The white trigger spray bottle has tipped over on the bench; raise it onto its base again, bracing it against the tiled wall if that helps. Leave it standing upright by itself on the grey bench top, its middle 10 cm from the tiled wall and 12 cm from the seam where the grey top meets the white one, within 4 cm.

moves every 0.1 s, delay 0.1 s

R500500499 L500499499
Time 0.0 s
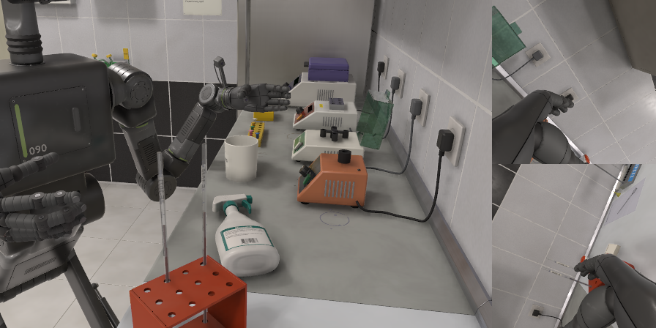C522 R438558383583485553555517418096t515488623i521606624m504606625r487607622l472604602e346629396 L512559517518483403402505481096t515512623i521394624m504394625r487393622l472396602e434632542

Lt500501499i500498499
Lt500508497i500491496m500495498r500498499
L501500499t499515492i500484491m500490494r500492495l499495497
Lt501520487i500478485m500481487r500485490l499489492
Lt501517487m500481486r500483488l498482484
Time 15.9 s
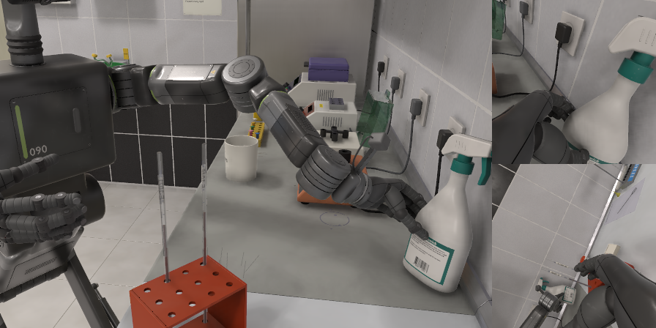C522 R438559383583485553555517418096t515488623i521606624m504606625r487607622l472604602e346629396 L582596420570561462453500412051t513485625i521418626m504420625r488401623l473414609e501546481

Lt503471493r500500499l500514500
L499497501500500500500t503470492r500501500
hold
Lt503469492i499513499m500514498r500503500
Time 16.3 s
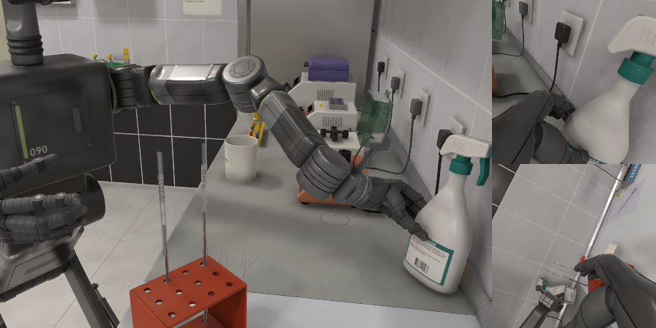C522 R438559383584485553555517418096t515488623i521606624m504606625r487607622l472604602e346629396 L582596420570561463452501412050t513483624i521417625m504419626r488401622l473425609e501546481

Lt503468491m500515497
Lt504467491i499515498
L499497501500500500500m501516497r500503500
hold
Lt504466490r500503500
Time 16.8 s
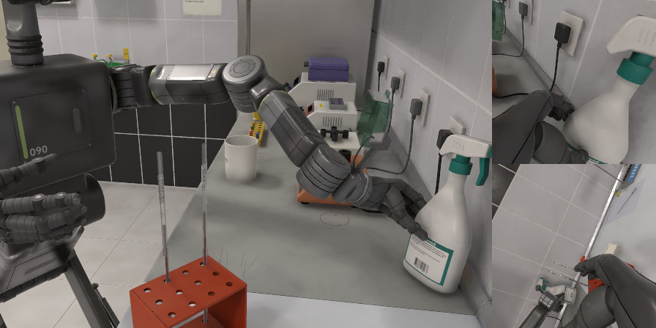C522 R438559383583485553555517418096t515488623i521606624m504606625r487607622l472604602e346629396 L581596420569562463452501412050t513483624i520417625m504419626r488406622l473425609e501546481

Lr500503500
Lt504468491m501515497r500503500
L499499501t502484497i500507499m500507499r500501500
Lt500501500i500499500m500501500r500498500
Lt500501500m500499500r500496500l500499500
Lt500501500i500498500m500498500r500496500l500498500
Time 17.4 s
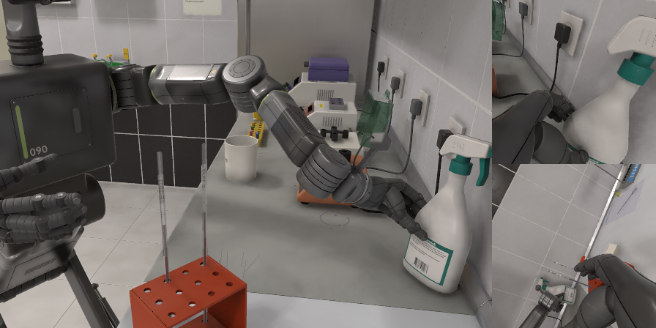C522 R438559383583485553555517418096t515488623i521606624m504606625r487607622l472604602e346629396 L581596420570561463452501412053t512486624i520416625m504419626r488407622l473425609e501546481

Lt501501500i500498500m500498500r500496500l500497500
Lt501502500i500496500m500496500r500496500l500496500
Lt502511500i500491500m500492500r500492500l500487500
Lt503517499i500487500m500488500r500486497l500484498
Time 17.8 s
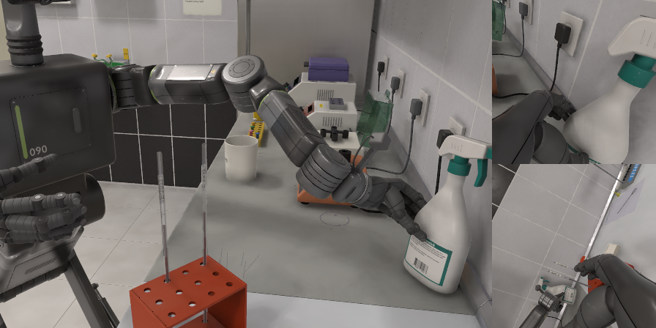C522 R438559383583485553555517418096t515488623i521606624m504606625r487607622l472604602e346629396 L581596420570561463452501412062t512490624i520411626m504414626r488401622l473418610e501546481

Lt504523498i500485499m500485499r500483494l500484496
Lt505521496i501487498m500487499r500488494l500489495
Lt502509499i501494499m500493499r500492496
Lt499499501i500499500r500498499l499495497
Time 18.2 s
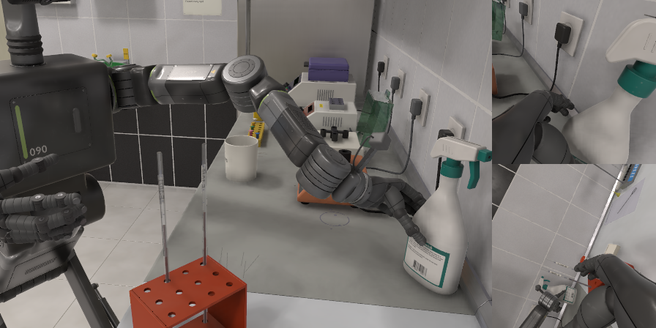C522 R438559383583485553555517418096t515488623i521606624m504606625r487607622l472604602e346629396 L582596420570561463452501412096t516514622i521395624m504399625r488385616l473403606e501546481

Lt498494502i500503501r500501501
Li500504501r500504502
Lr500504503
Lr500505503
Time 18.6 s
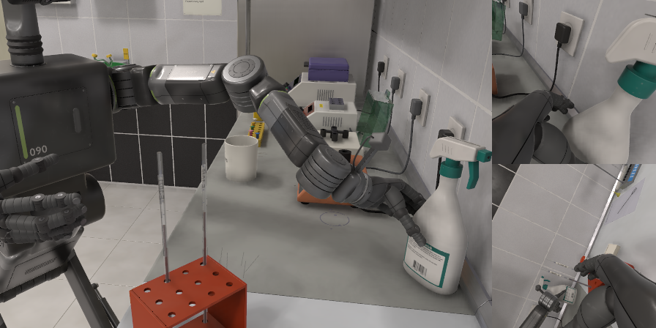C522 R438559383583485553555517418096t515488623i521606624m504606625r487607622l472604602e346629396 L581596420570561463452501412096t515509624i521398625m504398625r488386617l473402606e501546481

L500499500500502500500r500505503
L501500500499504500500r500505502
L502500499499508499500r500504502
L503501498500513500500r500504501
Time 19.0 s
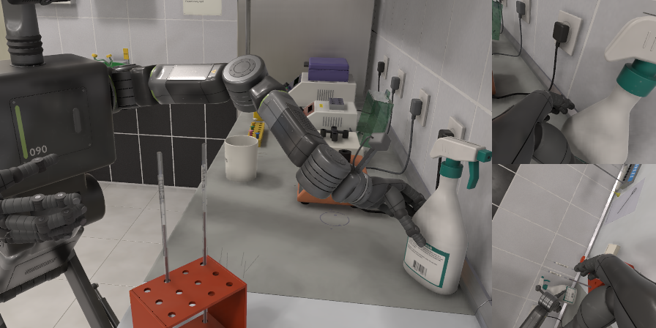C522 R438559383583485553555517418096t515488623i521606624m504606625r487607622l472604602e346629396 L582596419568561458448500415096t515509624i521398625m504398625r488392621l473402606e502545484

L503502497500516500500r500504501
L504502497500517500500r500504500
L503502496500517500500
L504502496500517500500
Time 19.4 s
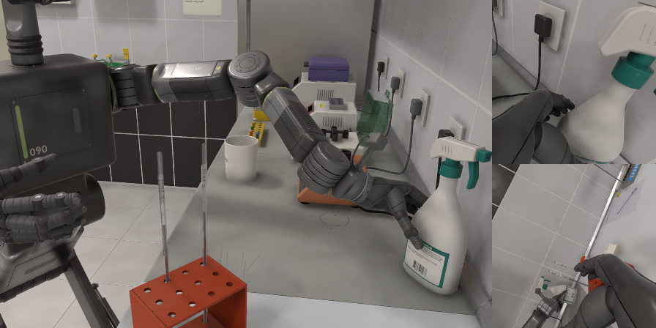C522 R438559383583485553555517418096t515488623i521606624m504606625r487607622l472604602e346629396 L583597417558561446432500427096t515509624i521398625m504398625r488397622l473402605e505544491

L503502496500517500500
L504502497500517500500
L503501498500514500500
L502500498500510500500
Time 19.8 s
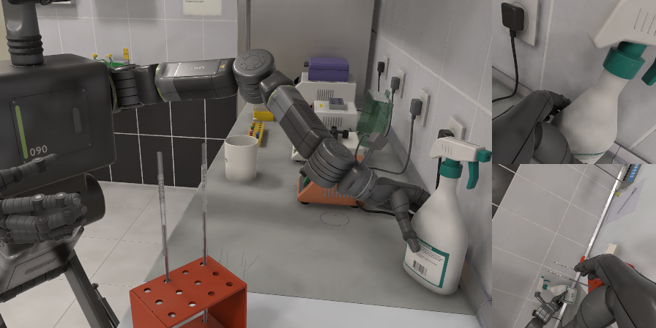C522 R438559383583485553555517418096t515488623i521606624m504606625r487607622l472604602e346629396 L585599415542561433415500447096t515509624i521398625m504398625r488397621l473402605e507545498

L500499498500506500500
hold
hold
hold
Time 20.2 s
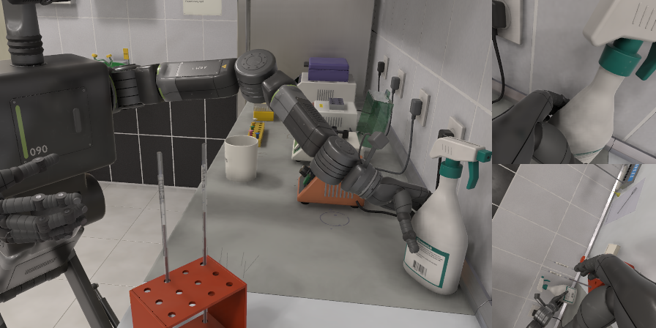C522 R438559383583485553555517418096t515488623i521606624m504606625r487607622l472604602e346629396 L585599414539561431413500451096t515509624i521398625m504398625r488397621l473401605e507545499

hold
hold
L499498502
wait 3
Lt500494500i500504500m500504500r500504500l500504502
Lt500492500i500506500m500506500r500505500l500505503
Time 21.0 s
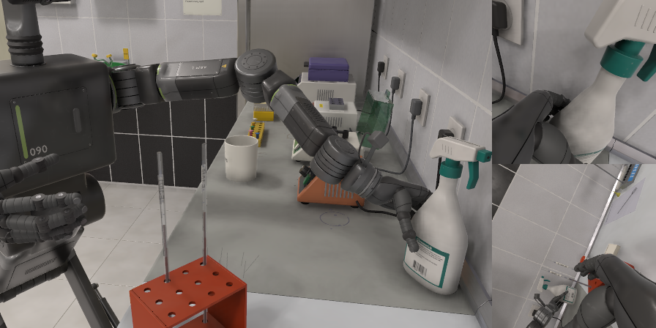C522 R438559383583485553555517418096t515488623i521606624m504606625r487607622l472604602e346629396 L585599415539561431413500451090t515505624i521401625m504400625r488399621l473403606e507545499

Lt500493500i500505500m500506500r500505500l500505502
Lt500493500i500505500m500506500r500505500l500503501
Lt500493500i500505500m500506500r500505500l500504502
Lt500493500i500505500m500506500r500505500l500509501
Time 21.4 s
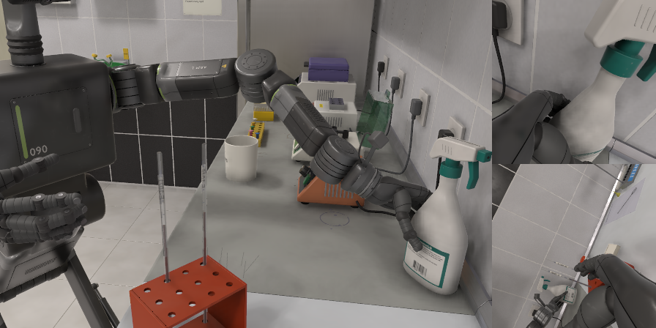C522 R438559383583485553555517418096t515488623i521606624m504606625r487607622l472604602e346629396 L585599415539561431413500451073t515496624i521408625m504408625r488406621l472409608e507545499

Lt500493500i500505500m500506500r500505500l500508501
Lt500494500i500505500m500505500r500505500l500506500
Lt500494500i500505500m500505500r500505500l500505500
Lt500494500i500505500m500505500r500505500l500505500
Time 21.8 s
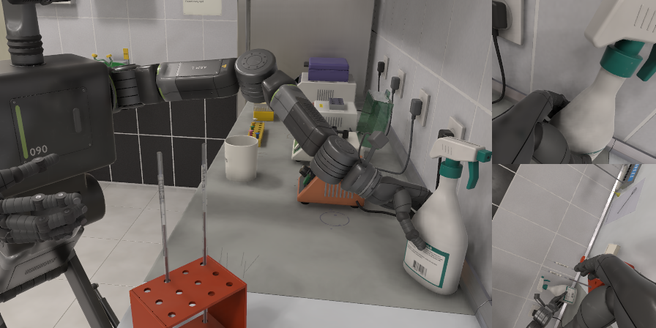C522 R438559383584485553555517418096t515488623i521606624m504606625r487607622l472604602e346629396 L585599414539561431413500451060t515489624i521414625m504414625r488412621l473419609e507545499

Li500505500m500505500r500505500l500505500
Lt500501500i500505500m500505500r499505500l500505500
Li500505500m500505500r499505500l500505500
Li500505500m500500501r500505500l500505500
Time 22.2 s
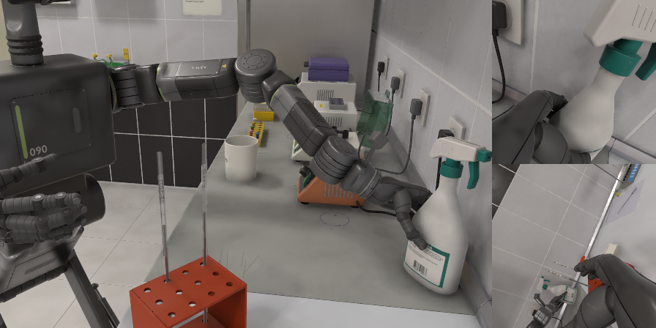C522 R438559383584485553555517418096t515488623i521606624m504606625r487607622l472604602e346629396 L585599415539561431413500451055t515490624i521420625m504420625r487418621l472425609e507545499

Li500505500m500499500r500505500l500505500
Li500501500r500505500l500501500
Lt501485499i500505499m500504499r500505500l500497500
Lt502472496i500511498m500508499r500503500l500496500
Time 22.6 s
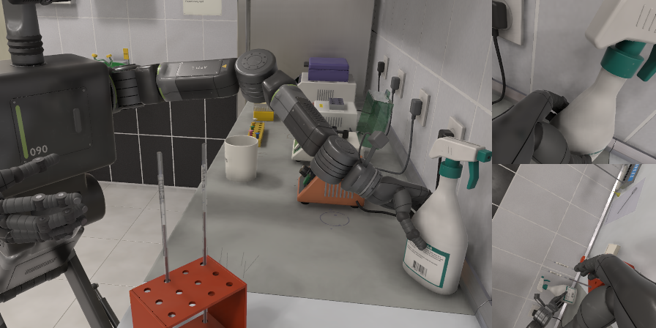C522 R438559383583485553555517418096t515488623i521606624m504606625r487607622l472604602e346629396 L585599415539561431413500451054t515490624i521422625m504419625r487422622l472426609e507545499

Lt502464492i500516497m500510498r500504499
L499495501r501505499l501500500
L498492504t502465492i499518497m500510498l500502500
L494489509e503500516
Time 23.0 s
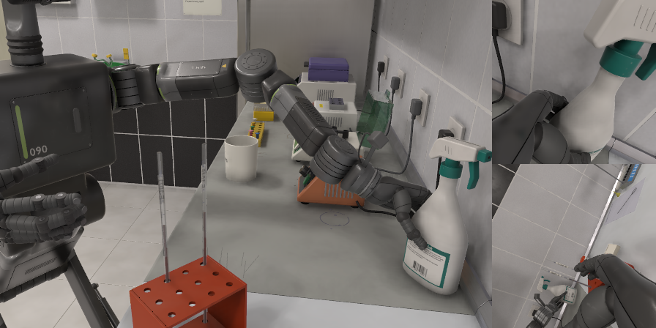C522 R438559383584485553555517418096t515488623i521606624m504606625r487607622l472604602e346629396 L584599415538562431413500451050t515487624i521422625m504421625r487421621l473424609e507544500

L490486514e503496523
L488488517l500502500
L487491518
L489497513
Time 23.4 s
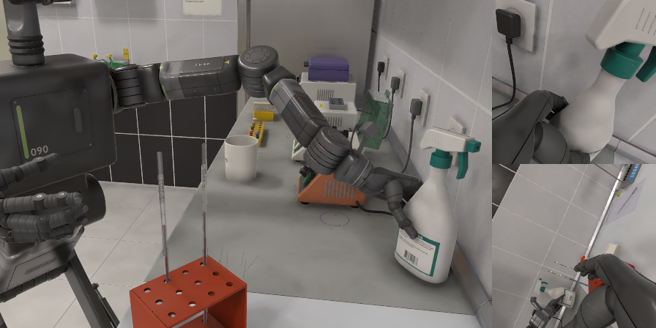C522 R438559383583485553555517418096t515488623i521606624m504606625r487607622l472604602e346629396 L580596422539561431413500451050t514487624i520422625m503421625r487421621l472425609e508543509

L493499507
L497499503
hold
hold
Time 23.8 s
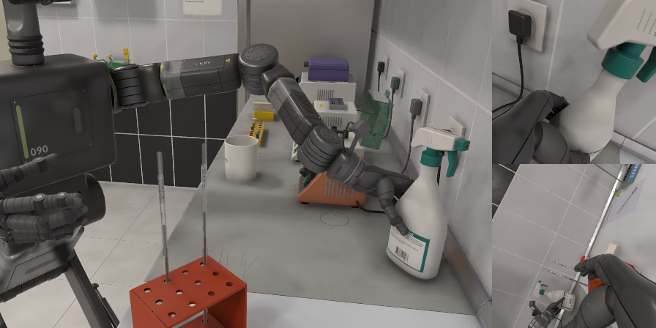C522 R438559383584485553555517418096t515488623i521606624m504606625r487607622l472604602e346629396 L579597423539561431413500451050t514487624i520422625m503421625r487421621l472426609e508543511

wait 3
L498496500
hold
L498495500t505465491r500505499l500501500
hold
hold
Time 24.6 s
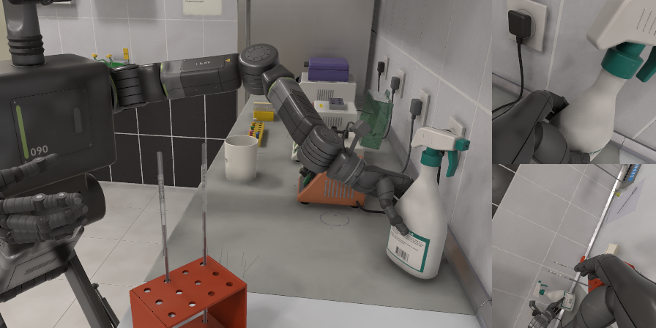C522 R438559383584485553555517418096t515488623i521606624m504606625r487607622l472604602e346629396 L579596423539561431413500451050t515487624i520422625m503421625r487422621l472426609e508543511

hold
L498497501
L498498501
L498500501
L498501500
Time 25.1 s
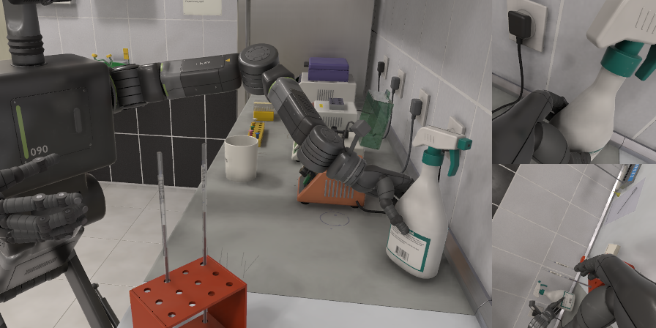C522 R438559383584485553555517418096t515488623i521606624m504606625r487607622l472604602e346629396 L579597423539561431413500451050t515487624i520422625m503421625r487422621l472426609e508543511

L498502500
L498503500
L498503501
L498504501t502466492i500519496m501510498
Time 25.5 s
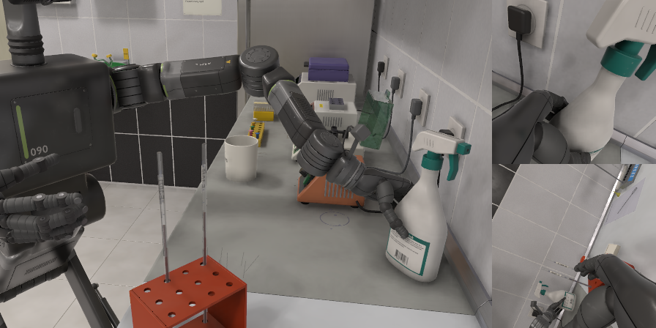C522 R438559383584485553555517418096t515488623i521606624m504606625r487607622l472604602e346629396 L579599423539561431413500451050t515487624i520422625m503421625r487422621l472426609e508544511

L498505501
L499496501
hold
L500497501
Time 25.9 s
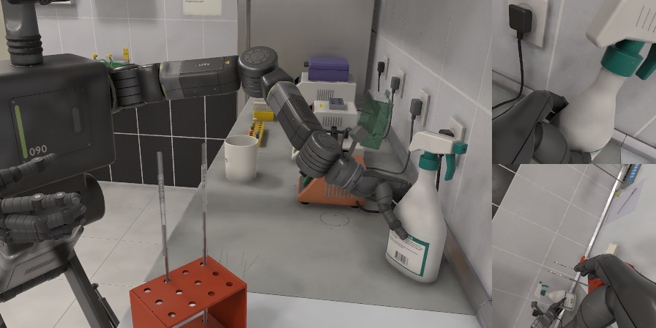C522 R438559383584485553555517418096t515488623i521606624m504606625r487607622l472604602e346629396 L579599422539561431413501451050t515487624i520422625m504421625r487422621l472426609e508544511

hold
hold
hold
L499499500t501480497i500510499m500505499r500503500l500499500
Lt500498500i500501500m500501500r500501500l500499500
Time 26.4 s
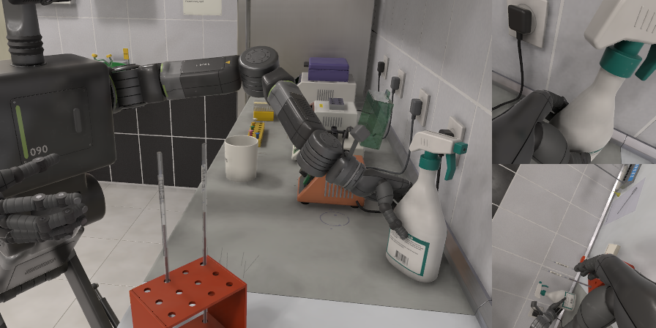C522 R438559383583485553555517418096t515488623i521606624m504606625r487607622l472604602e346629396 L579599423539561431413500451053t515489624i520422625m504421625r487421621l472425609e508544511

Lt500501500i500499500m500499500r500499500
Lt500501500i500498500m500498500r500498500l500499500
Lt500501500i500498500m500498500r500497500l500498500
Lt500502500i500497500m500497500r500497500l500497500
Lt500507500i500493500m500493500r500493500l500488500
Lt500510500i500488500m500488500r501488500l500483498
Lt500513500i500484500m500484500r501484500l500482496
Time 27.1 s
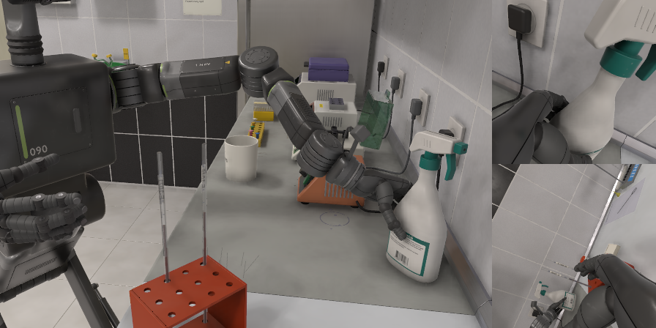C522 R438559383584485553555517418096t515488623i521606624m504606625r487607622l472604602e346629396 L579599422539561431413500451073t515498625i521410626m503410625r487410622l472410608e509544510

Lt500513499i500487500m500485500r501487500l500486495
Lt500508500i500492500m501491500r500491500
Li500497500
hold
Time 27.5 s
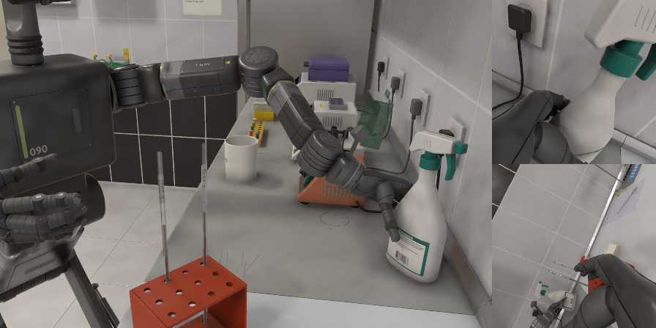C522 R438559383584485553555517418096t515488623i521606624m504606625r487607622l472604602e346629396 L579599422539561431413500451094t515508624i521399626m504398625r487398622l472399604e509544510

hold
L498497502
L496494505
L493488511
L490481519
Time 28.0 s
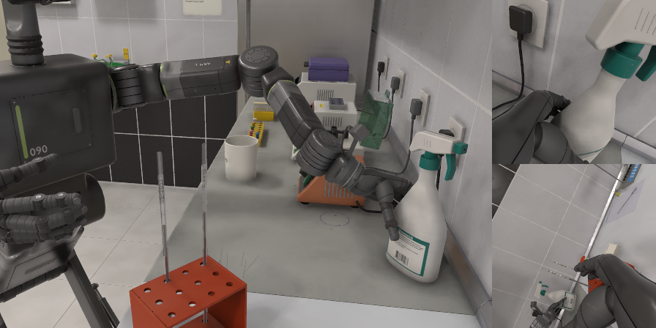C522 R438559383583485553555517418096t515488623i521606624m504606625r487607622l472604602e346629396 L578597424539561431413500451094t515508624i521399626m504398625r487398622l472399604e508543513

L486474525
L484467529
L483463529
L483460528e491485537
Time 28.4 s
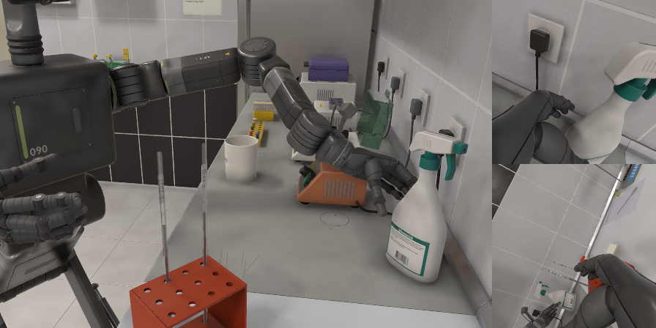C522 R438559383583485553555517418096t515488623i521606624m504606625r487607622l472604602e346629396 L572585435539561431413500451094t515508624i521399626m504398625r487398622l472399604e507538527

L486464523e491486529
L490473516
L494484508
hold
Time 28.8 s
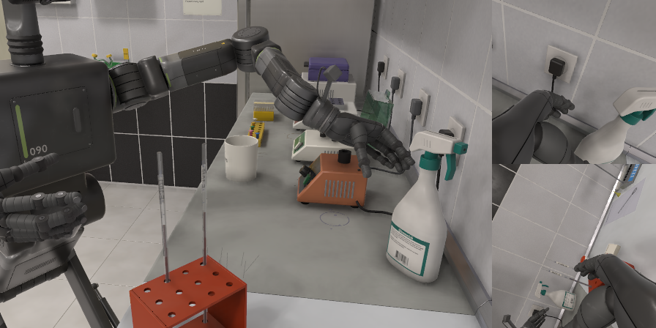C522 R438559383583485553555517418096t515488623i521606624m504606625r487607622l472604602e346629396 L568574442539561431413500451094t515508624i521399626m504398625r487398622l472399604e504534536

L500497500
hold
hold
hold
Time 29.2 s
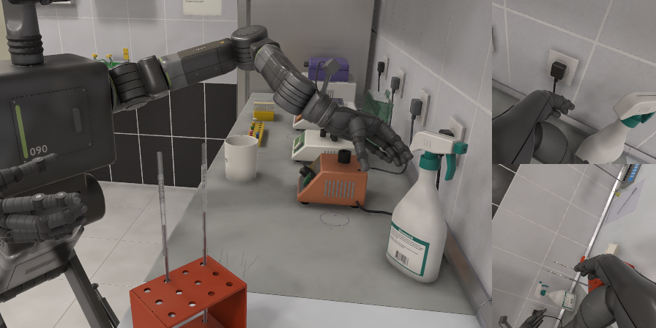C522 R438559383583485553555517418096t515488623i521606624m504606625r487607622l472604602e346629396 L568573443539561431413500451094t515508624i521399626m504398625r487398622l472399604e504534537

hold
hold
L499500499
hold
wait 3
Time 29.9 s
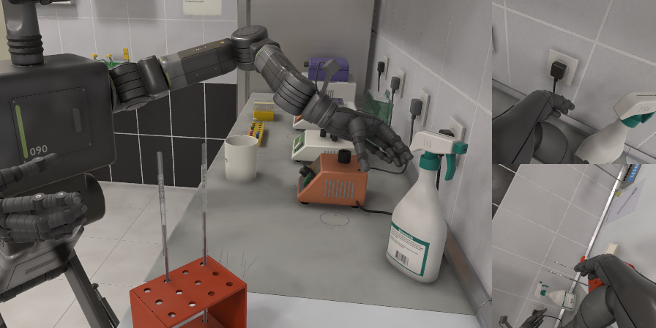C522 R438559383583485553555517418096t515488623i521606624m504606625r487607622l472604602e346629396 L568574442539561431413500451094t515508624i521399626m504398625r487398622l472399604e504534537

hold
hold
hold
hold
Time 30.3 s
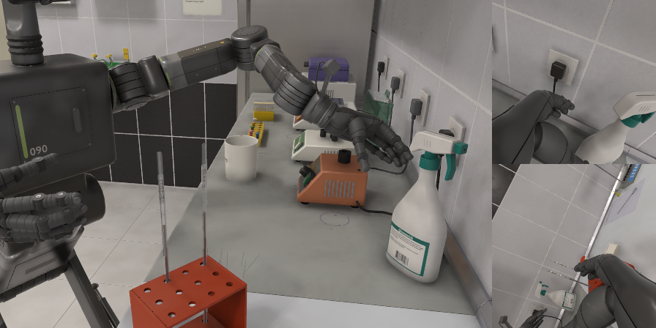C522 R438559383583485553555517418096t515488623i521606624m504606625r487607622l472604602e346629396 L568574442539561431413500451094t515508624i521399626m504398625r487398622l472399604e504534537

hold
hold
hold
hold
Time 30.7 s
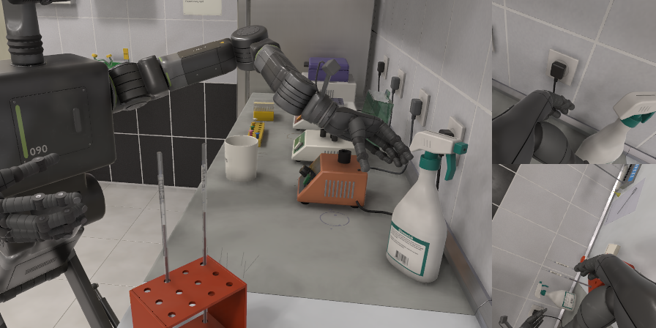C522 R438559383583485553555517418096t515488623i521606624m504606625r487607622l472604602e346629396 L568574442539561431413500451094t515508624i521399626m504398625r487398622l472399604e504534537

done
